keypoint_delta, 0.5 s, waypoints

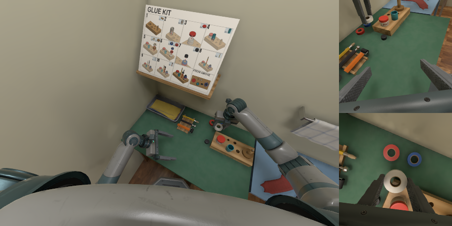R 345 716 395, 3 99 11, 97 0 -26, 57. L 16 681 237, 76 65 7, 10 0 -100, 127. Base. Head 6 54. Camera 800, 0 81 58, 100 0 0

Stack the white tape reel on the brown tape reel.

R624455388514501509496501486 L501500500499500495498500504 B500500500
